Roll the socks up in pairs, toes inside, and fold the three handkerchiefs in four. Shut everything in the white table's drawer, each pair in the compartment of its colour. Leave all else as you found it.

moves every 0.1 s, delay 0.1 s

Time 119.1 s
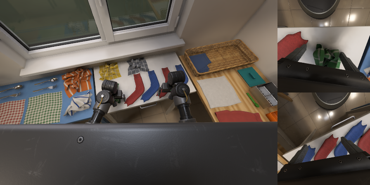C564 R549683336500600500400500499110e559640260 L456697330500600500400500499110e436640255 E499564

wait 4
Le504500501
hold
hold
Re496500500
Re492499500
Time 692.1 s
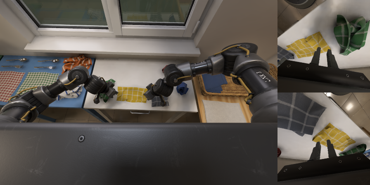C564 R512669332470590530430500429022e591581325 L460669336527592528426501568029e384611291 E500564

R518488501503493504500 L515496504498485501500e521491527
R520488502503493504500 L515498503498485501509e523490527
R521488502504493505500 L516499503498485502500e527490528
R522489501504493505500 L518499503498485502507e531489528
R526490501504492506500 L519501503498485501500e532490525
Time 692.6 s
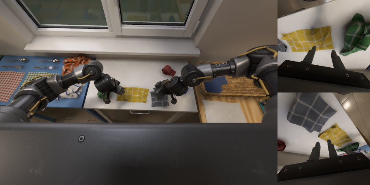C564 R522662333459586531439500421025e608578319 L468668337516594531411500545057e395606305 E500564

R528489501504490507503 L520504502498485500506e532491522
R531489502504490508500 L521507503498484500500e534492519
R533489503504490508500 L522510503498484501507e536494516
R535490503504490507500 L523513502498485501500e537495513
R535491503504490507500 L523513501499487500500e534495511
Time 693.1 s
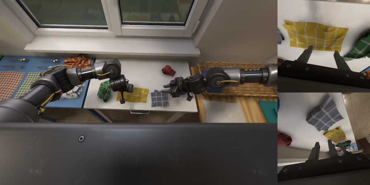C564 R538657334443577529454499411028e630573303 L479672339506595531402500517071e412602316 E500564

R528493502503493505500 L518511501499490500500e526496508
R519496501502495503503 L512508501499493500500e518497505
R509498501 L505504500500496500500
R502500500500499501500 L501501500500499500503
R499500500
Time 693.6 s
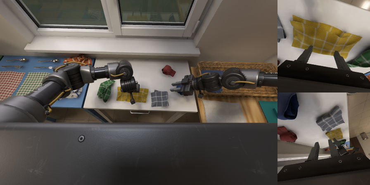C564 R549654335436572525463500407031e640568293 L486676340501595531400500503071e425600319 E500564

hold
L500499500
hold
hold
hold
L500504499501500500500
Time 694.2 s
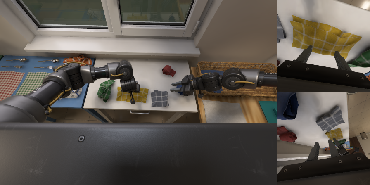C564 R549654335435572525463500407031e640568292 L486676340501595530400500503074e425600319 E500564

L501508499
L501512498
L500513498
L500512498
L500508499
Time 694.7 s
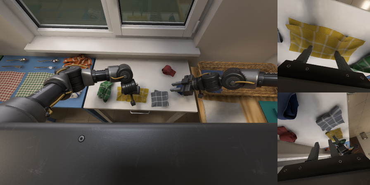C564 R549654335435572525463500407031e640568292 L486681339501595531400500503074e425603318 E500564

L500504499
hold
L500500500501500499497
L500500500501500500496
L500500500500500500509
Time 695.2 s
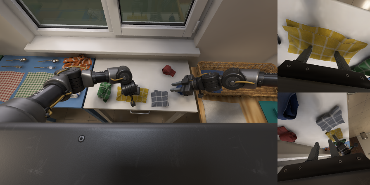C564 R549654335435572525463500407031e640568292 L486683339501595532400500503070e424604317 E500564

L500500500
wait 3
L500502500
L500503501500500500494
L499503501
R500500500
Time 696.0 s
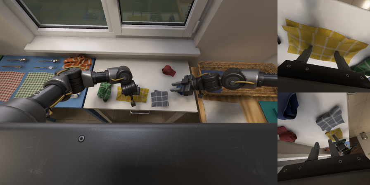C564 R549654335435572525463500407031e640568293 L486683339501595532400500503073e424604317 E500564

L499504500500500500496
hold
L500503500
L500503500499500500494
hold
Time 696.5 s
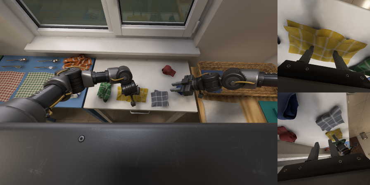C564 R549654335435572525463500407031e640568293 L486683339501595532400500503064e424604317 E500564

L499504500500500500496
hold
L499503500
hold
L499503500500500500494
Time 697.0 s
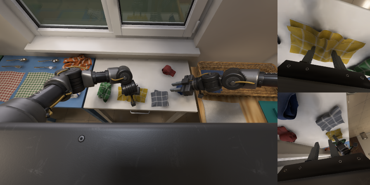C564 R549654335435572525463500407031e640568293 L486683339501595532400500503054e424604317 E500564

hold
L499504500499500500497
hold
hold
L499503500500500500500
L499503500500500500494
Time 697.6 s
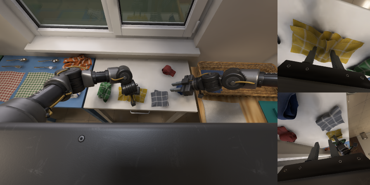C564 R549654335435572525463500407031e640568293 L486683340501595531400500503046e424604317 E500564

hold
L500504499500500500496
hold
hold
hold
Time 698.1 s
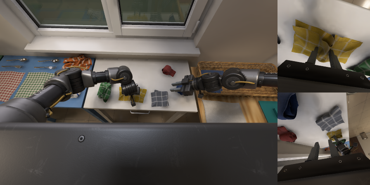C564 R549654335435572525463500407031e640568293 L486683339501595532400500503036e424604317 E500564

L499503499499500500494
hold
L499504500500500500497
hold
hold
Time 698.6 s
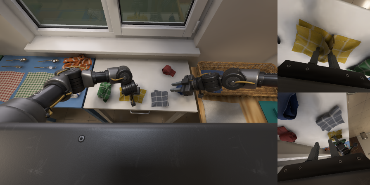C564 R549654335435572525463500407031e640568293 L486683339501595532400500503028e424604317 E500564

hold
L499503500499500500494
hold
L499504500500500500496
hold
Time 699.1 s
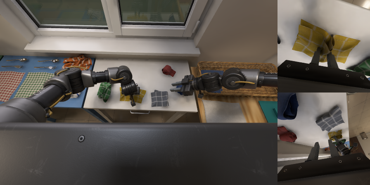C564 R549654335435572525463500407031e640568293 L486683339501595531400500503022e424604317 E500564

L499503499
hold
L500504500499500500494
hold
L499504499500500500496
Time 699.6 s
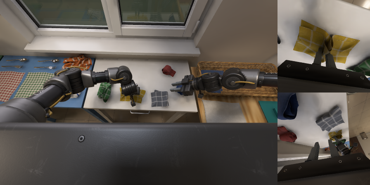C564 R549654335435572525463500407031e640568293 L486683339501595532400501503013e424604317 E500564

L499503499
hold
L499504500
L499504500499500500497
hold
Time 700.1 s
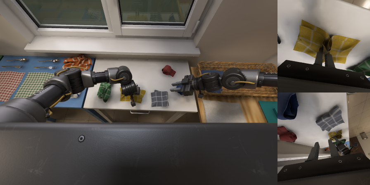C564 R549654335435572525463500407031e640568293 L486683339502595532400501503009e424604317 E500564

L499503500500500500497
hold
L500504499
hold
hold
L500504499499500501504
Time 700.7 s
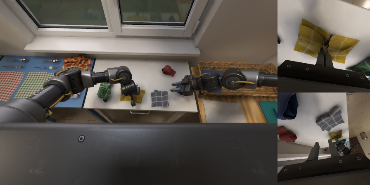C564 R549654335435572525463500407031e640568293 L486683339502595532400501503003e424604317 E500564

hold
hold
hold
hold
L500496499499502500500
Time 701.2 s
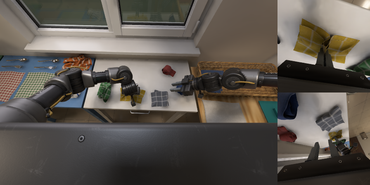C564 R549654335435572525463500407031e640568293 L486683339501595532400500503003e425604317 E500564

L500487499499503500500
L500477500500503499500e499486510
L500472499500504500500e500475517
L500470499500507500500e500466521
L501469498501511500500e499463521
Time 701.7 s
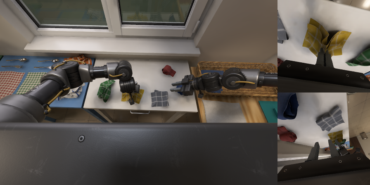C564 R549654335435572525463500407031e640568292 L486673339504595531400501509003e424598321 E500564

L500472496501513500500e497465518
L501475495502514500500e496467515
L502484494501515500500e495474510
L502491493500515500500e493480507
L502496492500515500500e492489503
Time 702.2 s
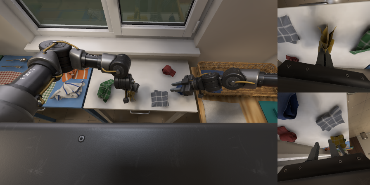C564 R549654335435572525463500407031e640568292 L487661336512594532406500534003e422581329 E500564

L502497492500515500500
L502498491500515500500
L503497491500515500500
L504498490500515500500
L504498490500515499500
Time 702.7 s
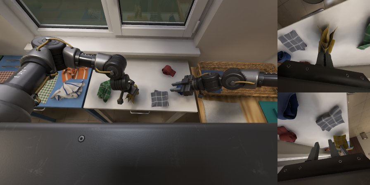C564 R549654335435572525463500407031e640568292 L488659332520594528419500558003e418578330 E500564

L504498490500515499500
L504499489500515500500
L504499488500515500500
L504500488500515500500
L504500488500516500500
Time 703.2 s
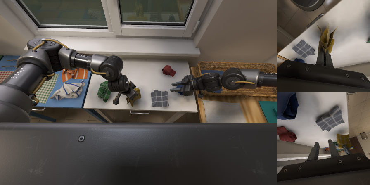C564 R549654335435572525463500407031e640568292 L490658326527594521438500578003e414579329 E500564

L504500487500516500500e498498500
L504500486499515500500
L505500486499515500500
L506501485500515500500
L506503483500515500500
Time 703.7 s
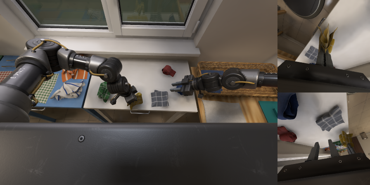C564 R549654335435572525463500407031e640568292 L493659319531594513460501592003e413579329 E500564

L506504482500515501500
L507504482500515501500
L507505481500515500500
L507505481500515500500
L506504484500512500500
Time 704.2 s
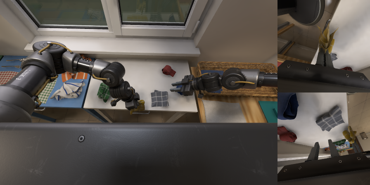C564 R549654335435572525463500407031e640568292 L496661310533594504487500599003e416581328 E500564

L504503489500508500500
L502502494
hold
hold
hold
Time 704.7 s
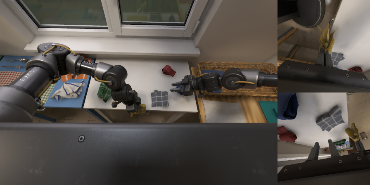C564 R549654335435572525463500407031e640568292 L498662305533594500500500600003e419583328 E500564

hold
hold
L501501495500501501500
L501504489500502502500
L501509486499503502500
L501514487498503502500e508508498
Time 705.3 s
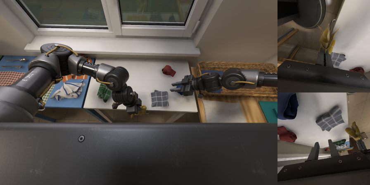C564 R549654335435572525463500407031e640568292 L498663302532595499501500600003e421584328 E500564

L500518492497502501500
L500520498496500501500
L499519504493500500500
L500515508491500500500
L500509513490500500500
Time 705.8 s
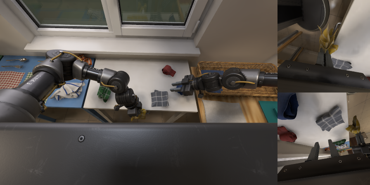C564 R549654335435572525463500407031e640568292 L499673300530595490503509599003e421589326 E500564

L500504518491500500500
L501502521491500500500
L501502521492500500500
L500503520492500500500
L500503520491500500500
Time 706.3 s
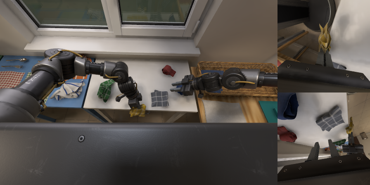C564 R549654335435572525463500407031e640568292 L499675310530592474503526597003e421588326 E500564

L501503520491500501500
L501503520491500501500
L501503520492500500500
L500503520492500500500
L500503521493500501500
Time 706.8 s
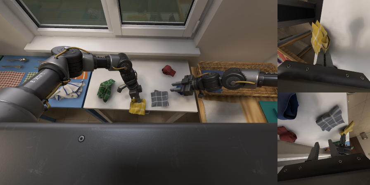C564 R549654335435572525463500407031e640568292 L499677321529587459503542591003e428587327 E500564

L500503521494500501500
L501504521494500500500
L501505519495500500500
L501504516496500501500
L500502511
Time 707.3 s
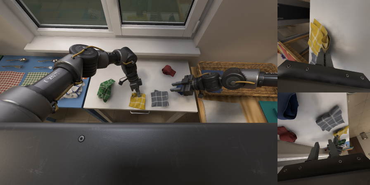C564 R549654335435572525463500407031e640568292 L500679331529582450503551586003e444585327 E500564

L500500506499500500500
hold
hold
hold
L500498497500500500517
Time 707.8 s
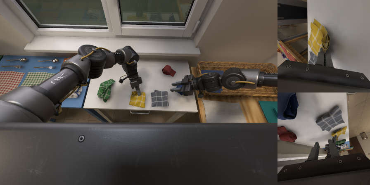C564 R549654335435572525463500407031e640568292 L500679334529581448503553585003e452585326 E500564

L500496495500500500522
L500497502
L499499511
L500500515
L501501516
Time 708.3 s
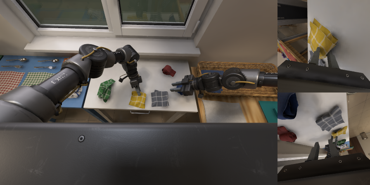C564 R549654335435572525463500407031e640568292 L500678335529581448503553585025e453585326 E500564

L502500517
L501499517501500500500e515501494
L499498514504499500500e496494504
L497496512507498499503e479489511
L496492509509498499500
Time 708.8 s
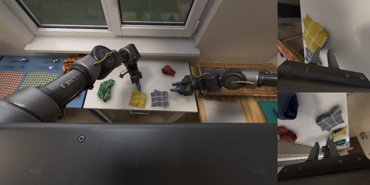C564 R549654335435572525463500407031e640568292 L500678344529582451502550586025e461584324 E500564

L495487507510498499500
L494484506511498499500
L493484505511498498500
L491485504511497498500
L490487503510496497503
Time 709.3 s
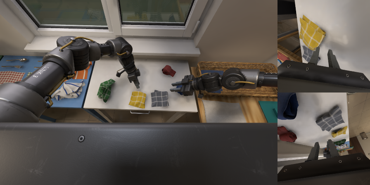C564 R549654335435572525463500407031e640568292 L497671347533589469500533595028e438579331 E500564

L489489501508495496500
L488490499507495496500
L487491498507495496500
L486492497506496497500
L486494496506496497500
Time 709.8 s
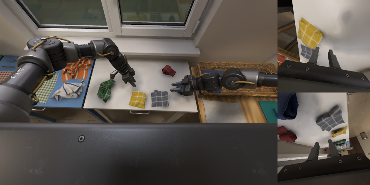C564 R549654335435572525463500407031e640568292 L491666348540591485493519598031e415578329 E500564

L486495495506496497500
L486496494505496497500
L486496494505497497500
L488498495504498498500
L492499496503498499500
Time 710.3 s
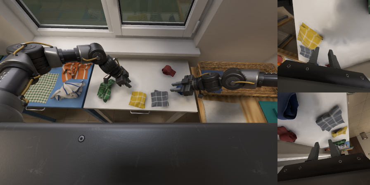C564 R549654335435572525463500407031e640568292 L484663345545589498487509599031e399579324 E500564

L496500498
hold
hold
hold
R491500502 L490497500501499499500
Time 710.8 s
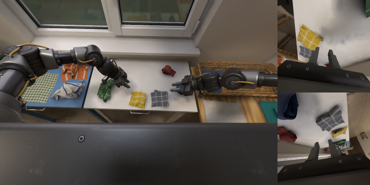C564 R549654335435572525463500407031e640568292 L481663344546589501485507599031e396580322 E500564

R481501505500500499500 L480494501502497499500
R471501507499499498500 L470491503502495500500
R465501509 L464490504503494500500
R462502509500499499500e473506529 L462490504503494500500
R462502508500498498500e470506529 L464491502503494500500
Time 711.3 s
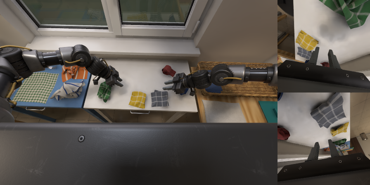C564 R536655338436573524464500407031e633571301 L468659346546589508478503597031e385577317 E500564

R462502510e469506527 L466492503502493500500
R462502510500499499500e468507525 L468494503501491500500
R462503509500498500500e467507523 L470494504500491499500
R462503510500498500503 L470494505500491500503
R462503510500498500500 L471495505500491500500
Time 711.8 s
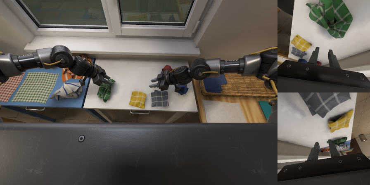C564 R515656343437574522468500405031e616575315 L450655348544588517464500593031e370573307 E500564

R462504509 L472496505500490500500
R462504509500499500500 L474497505500490500500e486493487
R464504508500499500500 L477497505500491500500e488492489
R471503507500499500500 L482498505500493500500
R480503505500499500500 L488499503500495500500
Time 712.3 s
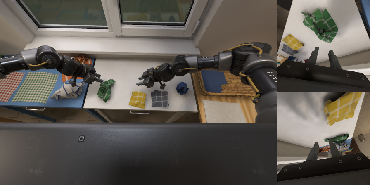C564 R497658348436574520470500405034e598579324 L438653350541588524449500586034e362570300 E500564

R491501502 L495500501
R498500500 L499500500
hold
hold
R492499503500498499500 L500497495500496500500
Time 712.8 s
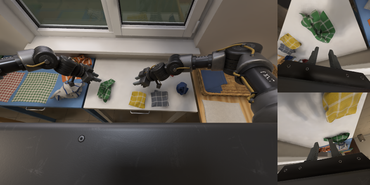C564 R492659349436574519471500404034e592580325 L434653351540588526445500584034e360569298 E500564

R482498506500497498500e479494509 L499495490501491499500
R473497508500496498500e469492512 L497493485502487499500
R469497509499495497500 L497491481502485498497
R468496510499494496500 L498491480502484498500
R469496510500494496500 L499493480502484498500
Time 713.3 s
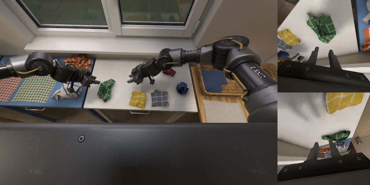C564 R480658353438577514478500403034e581577329 L433649344535587535429500571033e357569293 E500564

R470496510500494497500 L499495481502484498500
R470496510499494497500 L499497481501484499500
R471496509499495497500 L499498481501484499500
R471496509500496497500 L501500481501484499500
R471496509500496496500 L504501480501484500497
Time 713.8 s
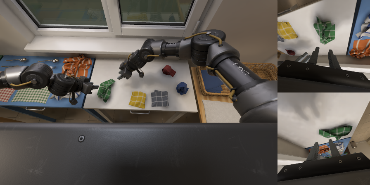C564 R465656358441580507487500401034e559574332 L433647335526585546413500550031e354571288 E500564

R473496509500496496500 L506501480501484500500
R477497507500497497500 L507500483501486500500
R482498506500497498500 L509501485500489500500e531495544
R485498505500498498500 L509501488500490500500e547480561
R488498504501498498500 L514502489500493498500e559464567
